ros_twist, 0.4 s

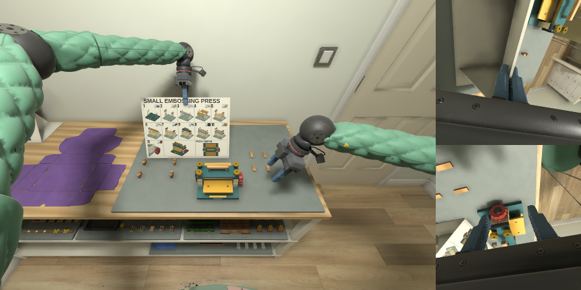R 515 -205 170, 0 38 -92, -100 -1 0, 62. L 847 149 257, -50 0 -87, -87 1 50, 3. Base. Camera 146 -3 674, 71 0 -71, 0 -100 0

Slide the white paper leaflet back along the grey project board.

right_twist: {linear: {x: 0.000, y: 0.000, z: 0.000}, angular: {x: 0.00, y: 0.00, z: 0.00}}
right_gripper: {position: 0.062}
left_twist: {linear: {x: -0.002, y: 0.002, z: -0.001}, angular: {x: 0.01, y: 0.00, z: 0.00}}
left_gripper: {position: 0.039}
cmd_vel: {linear: {x: 0.000, y: 0.000}, angular: {z: 0.000}}
